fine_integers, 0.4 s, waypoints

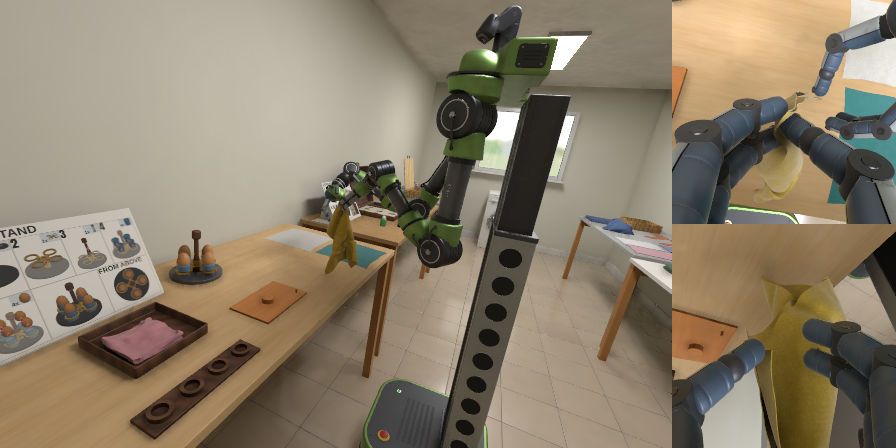R 543 -47 1044, -29 41 -87, -82 -58 0, 26, tips 0 -22 145, 12 21 147, -12 21 147. L 488 14 1122, 67 0 -74, 7 -100 6, 0, tips 0 5 145, 12 -6 147, -12 -4 148. Base. Camera 26 1184 1381, 37 -89 -26, -91 -41 11
54316,-4722,104403,-25070,12980,6697,2585,0,-2207,14505,1152,2092,14688,-1151,2085,14685,48777,1392,112232,29012,1306,11141,0,0,539,14524,1151,-620,14699,-1152,-449,14808,0,0,0

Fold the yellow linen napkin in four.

53034,-4119,104548,-25071,12976,6709,2801,0,-2352,14537,1151,2188,14724,-1152,2180,14721,48780,1380,112235,29016,1302,11146,0,0,-576,14010,1151,388,14313,-1152,758,14284,-4,-10,0
